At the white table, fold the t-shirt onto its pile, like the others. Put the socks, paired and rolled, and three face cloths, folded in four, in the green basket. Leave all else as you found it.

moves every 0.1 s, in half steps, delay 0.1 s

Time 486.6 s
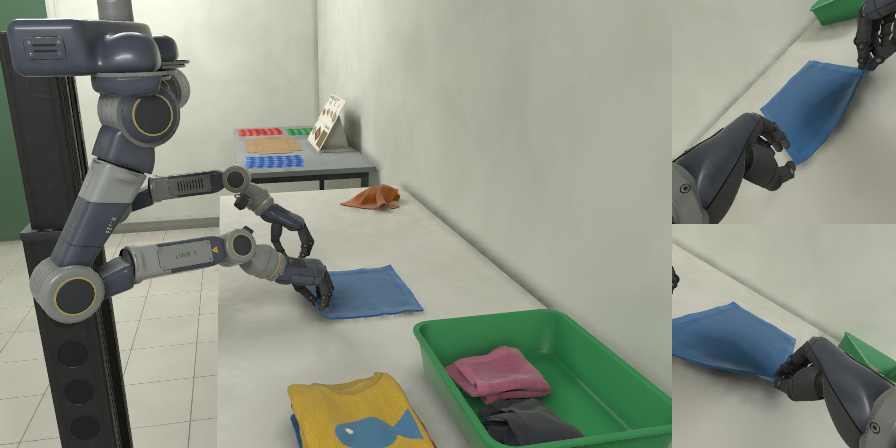C518 R487636531525593527592469522000t516542625i521554627m504552626r487548621l472549609e391595459 L469632586509600497401509508021t516469622i521434624m504431624r488433622l472432609e363595586

L474506522504512505500
L487502509
hold
L500500500
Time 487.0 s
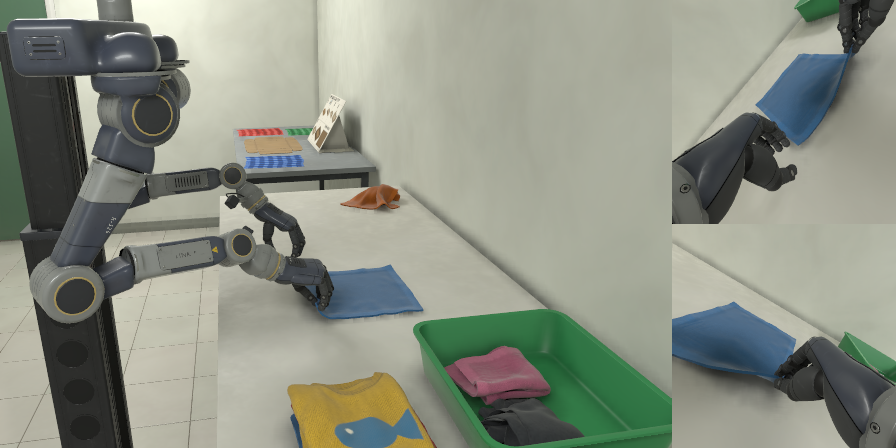C518 R487636531525593527592469522000t516542625i521554627m504552626r487548621l472549609e391595459 L464634591505600499402505517028t515474624i521431625m504431625r488430622l472428609e360594587

hold
L509502494500494500500
L527508479499486502500
L541512469501482503500
L545514467501480503500
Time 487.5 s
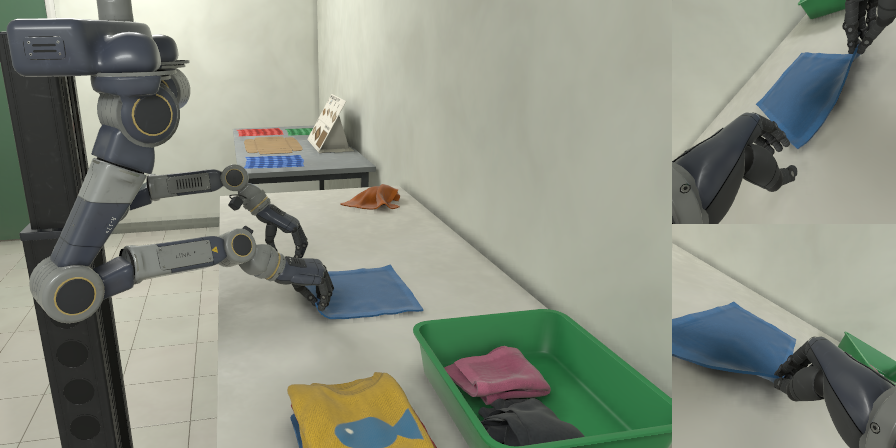C518 R486636531525593527592469522000t516542625i521554627m504552626r487548621l472549609e391595459 L467635589505600499401505512030t515476624i521431625m504430625r488430622l472428609e363595587

L536516473500484500500
L521520485500492500500
L509522494
L503524495
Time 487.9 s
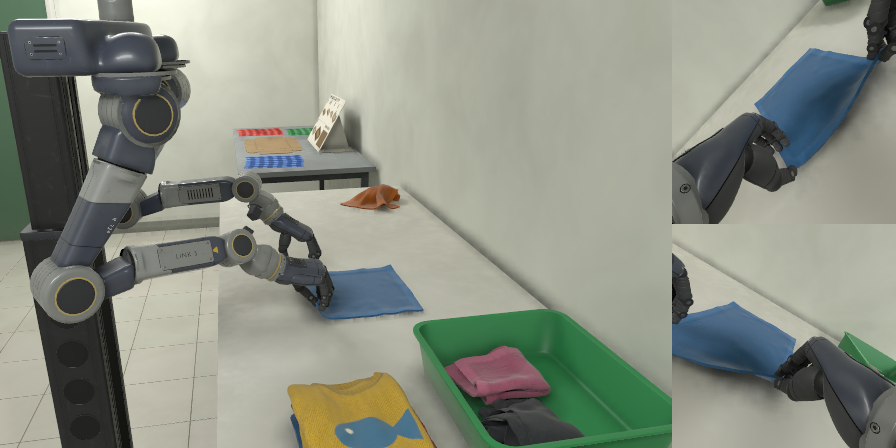C518 R487636531525593527592469522000t516542625i521554627m504552626r487548621l472549609e391595459 L475639583503600500400503501030t515476624i521430625m504430625r488430622l472428609e370599587

L502518497
hold
hold
L498500499
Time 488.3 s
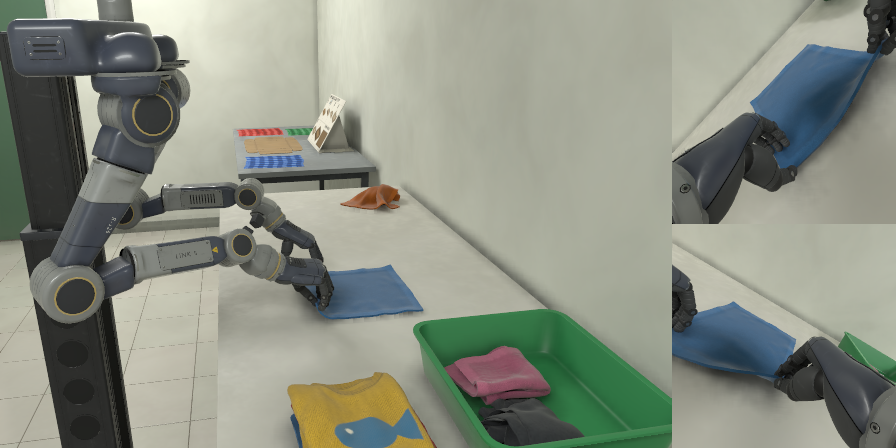C518 R487636531525593527592469522000t516542625i521554627m504552626r487548621l472549609e391595459 L475642582503600500400503501030t515476624i521430625m504430625r488430622l472428609e370599587

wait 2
L498502499
L500504500
hold
L497502501
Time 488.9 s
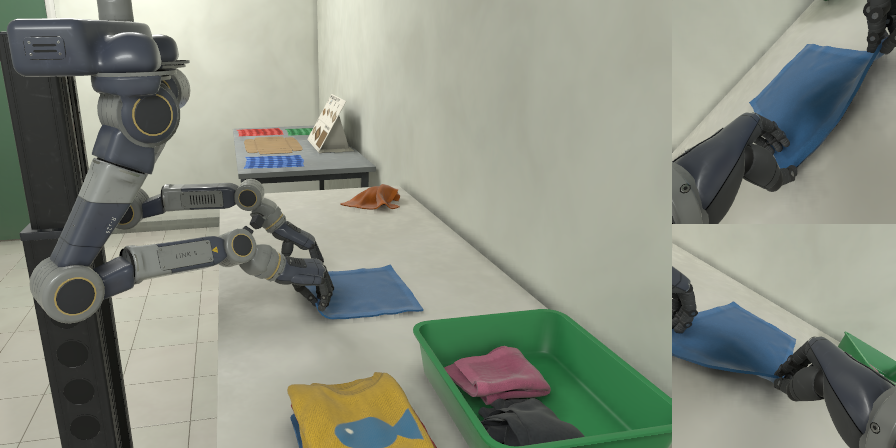C518 R487636531525593527592469522000t516542625i521554627m504552626r487548621l472549609e391595459 L476643582503600500400503501030t515476624i521431625m504431625r488430622l472428609e370599587

L497504501
Lt501501500m500499500
Li501499501
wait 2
Lt500496500i500506500m500504500r500506500l500505500
L498504499
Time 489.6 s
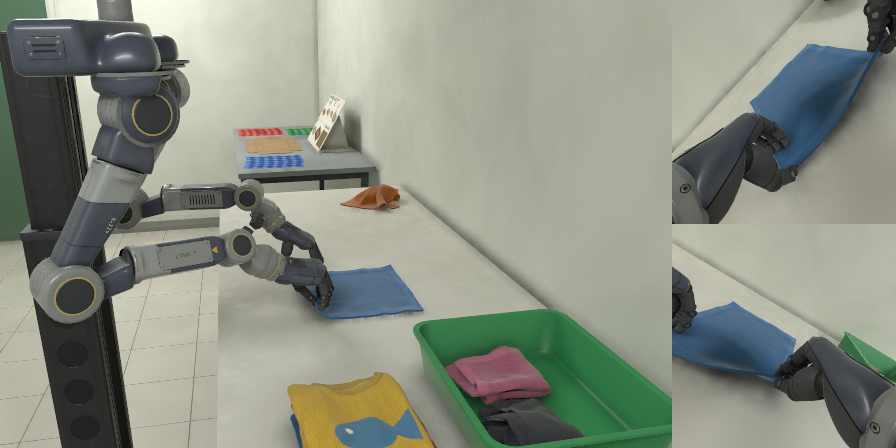C518 R487636531525593527592469522000t516542625i521554627m504552626r487548621l472549609e391595459 L475643582504600500400504501030t515476624i521431626m504430625r488430622l472428609e370599587

Lt500496500i500507499m500505500r500506500l500505500
Lt500496500i500507499m500504500r500506500l500505500
L497506501i500506500m500504500r500506500l500505500
Lt500496500m500504500r500506500l500505500
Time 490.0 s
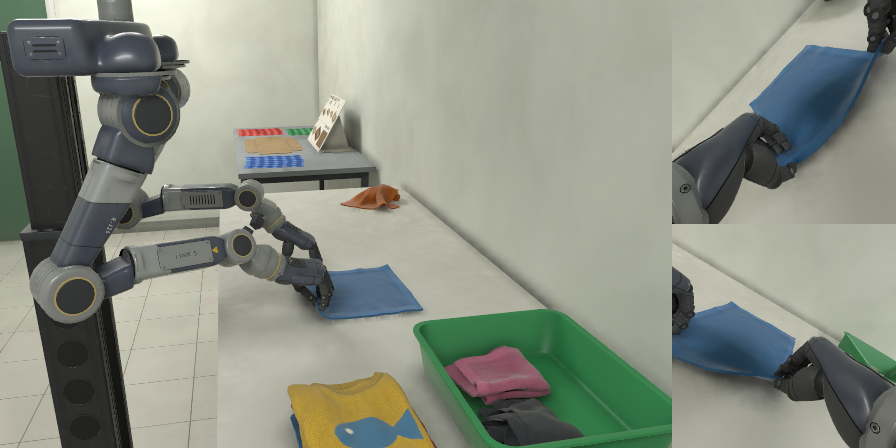C518 R487636531525593527592469522000t516542625i521554627m504552626r487548621l472549609e391595459 L476643582504600500400504501018t515471624i521439625m504436625r488438622l472435609e370599587

Lt500496500i500505500m500504500r500506500l500505500
Lt500496500i500506499m500504500r500506500l500505500
Lt500496500i500506499m500505500r500506500l500505500
Lt499496500i500506500m500504500r500506499l501505500
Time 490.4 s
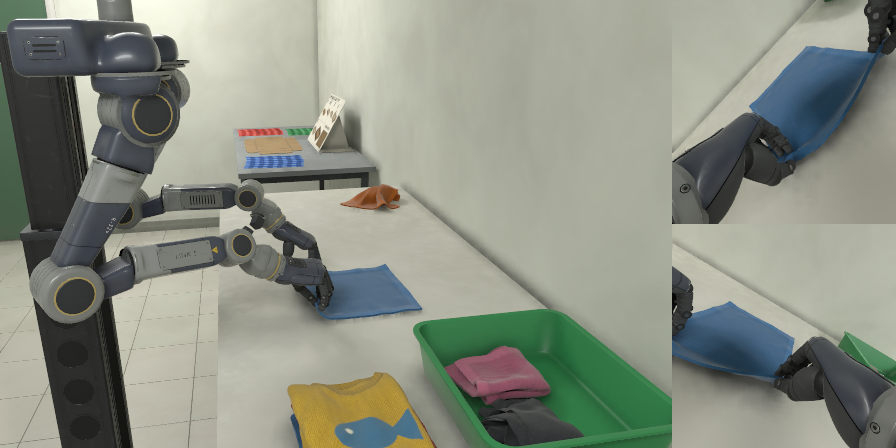C518 R487636531525593527592469522000t516542625i521554627m504552626r487548621l472549609e391595459 L476643582504600500400504501009t516467624i521444625m504441625r488446622l472441609e370599587

Lt499495500m500505500r500506499l501505500
Lt500495500i500506499m500505500l500505500
Lt500493499i500507498m500506499l500505500
Lt500498499i500503499m500504499l500504500
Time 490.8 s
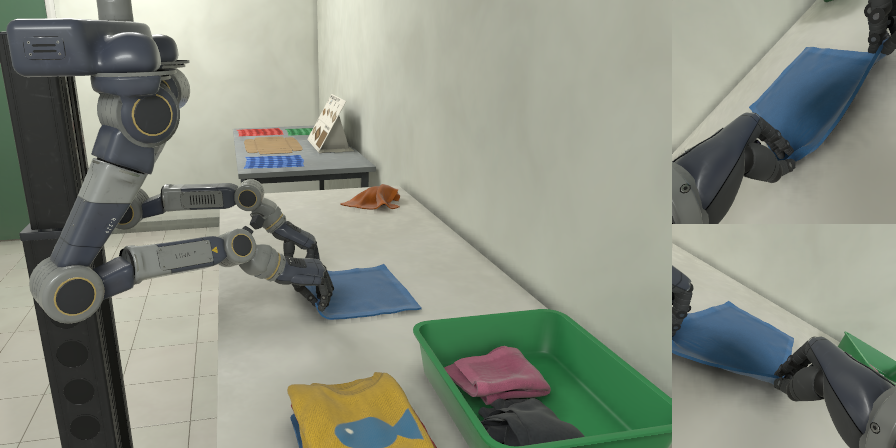C518 R487636531525593527592469522000t516542625i521554627m504552626r487548621l472549609e391595459 L476643582504600500400504501005t515465625i522447626m504444626r488452621l472448609e370599587

Lt500487496i499508497m500504498
Lt502477492i498512495m500506497
Lt503470488i498516493m501509496
Lm501508496
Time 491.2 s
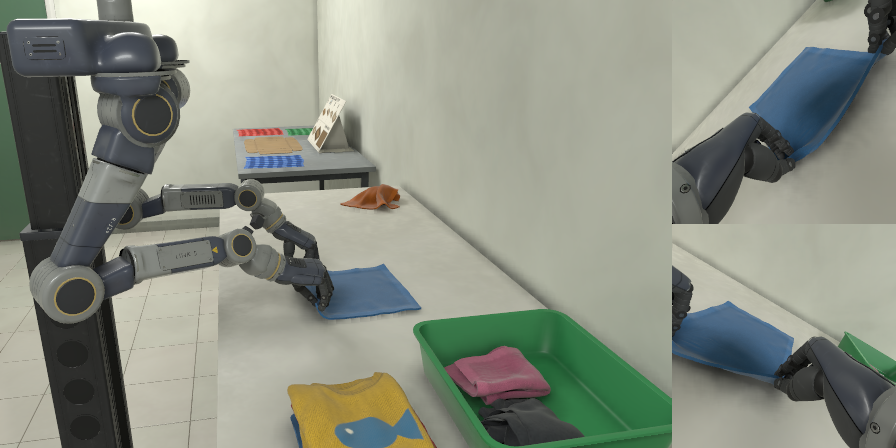C518 R487636531525593527592469522000t516542625i521554627m504552626r487548621l472549609e391595459 L476643582504600500400504501002t516464625i522448626m504446625r488453621l472451609e370599587

hold
Li493515494
Li492514494
L497504501
Lt503473488i493515493m500506497
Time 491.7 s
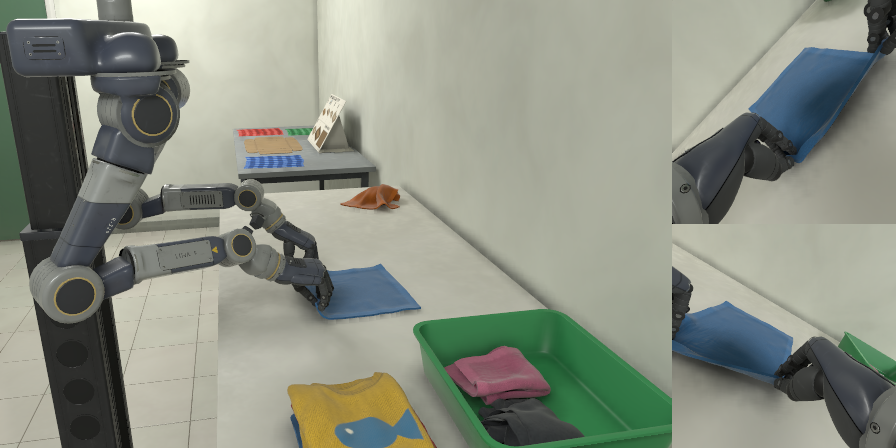C518 R486636531525593527592469522000t516542625i521554627m504552626r487548621l472549609e391595459 L476643582504600500400504501000t515461624i526449626m504447624r488453621l472451609e370599587

L499506502i494516493
hold
Li502518493m501508497
hold
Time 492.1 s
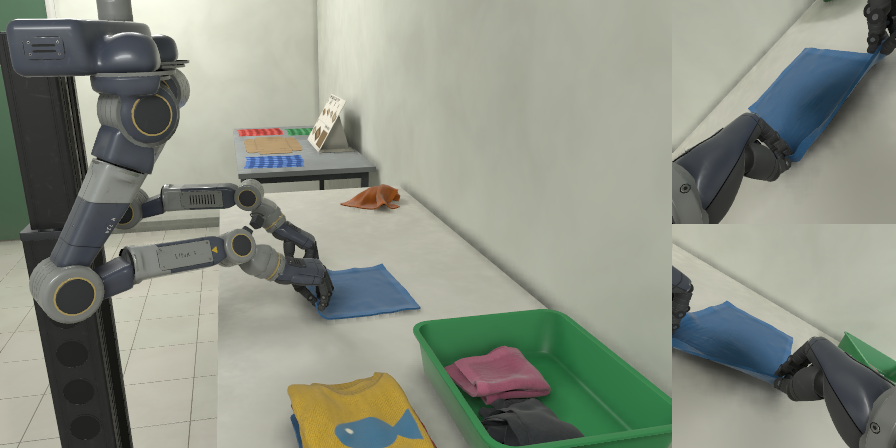C518 R486636531525593527592469522000t516542625i521554627m504552626r487548621l472549609e391595459 L476643582504600500400504501000t510461624i518447626m504446625r488453621l472451609e370599587

hold
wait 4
R511488502495500511500 L505482503495498497500
R518478505492500523500 L513456506490494494500
R518472509490500527500 L520444506487494491500
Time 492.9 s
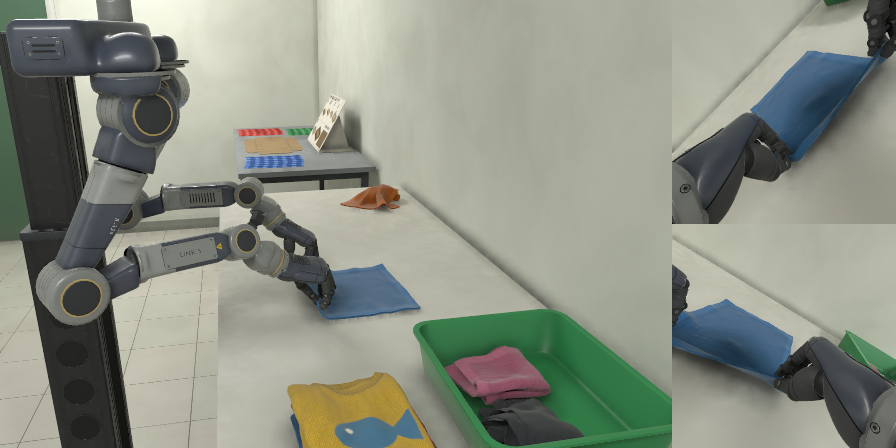C518 R487635531522594525593472522000t516542625i521554627m504552626r487548621l472549609e393596460 L476641582505600498400505500000t509461624i517447626m504447625r488453621l472451609e370599587

R519472507489500524500 L523444505488494492500
R531464508492500521500 L532448506493496500500
R542456508496500517500 L544450509496498510500
R548454510498500515500 L550454511499500513500
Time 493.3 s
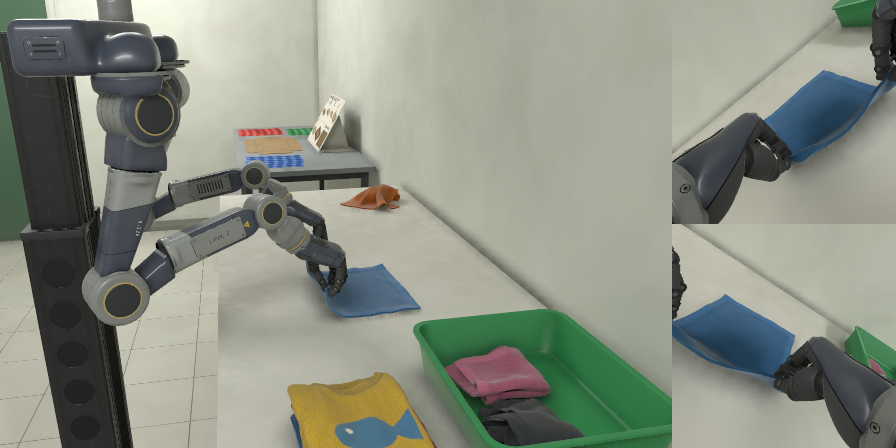C518 R493627533503598519597493523000t516542625i521554627m504552626r487548621l472549609e405602470 L483628583508599490400507495000t509461624i517447626m504447625r488453621l472451609e377601586

R551458509496500514500 L551458509499500513500
R554472508496500514500 L554472508499500516500
R556486509495500516500 L556486509500500519500
R557494510495500516500 L557492510499500516500
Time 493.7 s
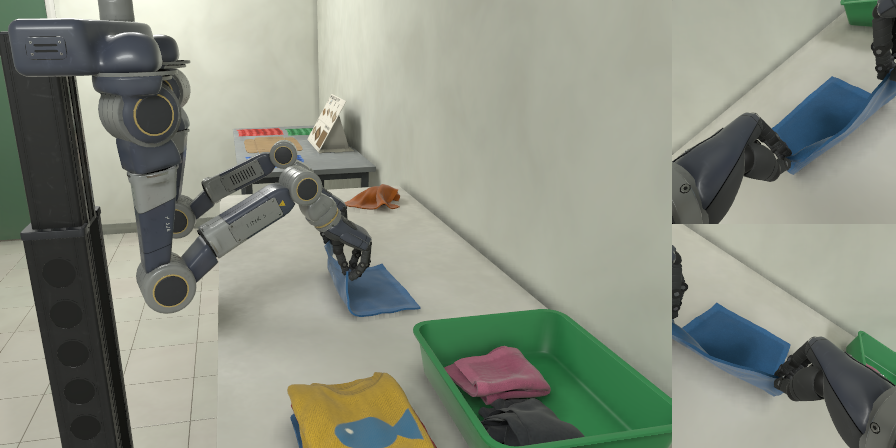C518 R504620534493598517597503524000t516542625i521554627m504552626r487548621l472549609e421605486 L494621585497599489400497495000t509461624i517447626m504447625r488453621l472451609e400605586

R559496512496500517500 L559496512499500516500
R556510509495500518500 L556510509500500519500
R551524509495500518500 L551524509500500519500
R551530509495500518500 L551530509500500519500
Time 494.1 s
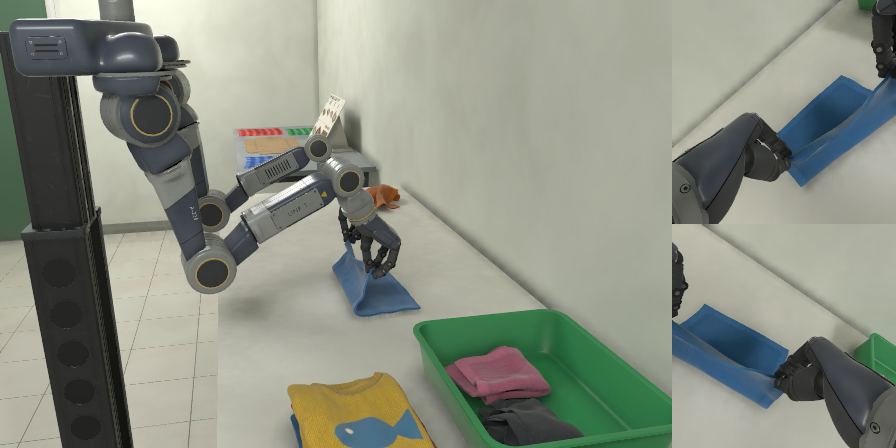C518 R518621537477596513595520524000t516542625i521554627m504552626r487548621l472549609e437601499 L508622588481598489402480495000t509462624i517447626m504447625r488453621l472451609e421602587

R547528508495500516500 L547528508498500518500
R528516504496502510500 L527516506501500510500
hold
hold
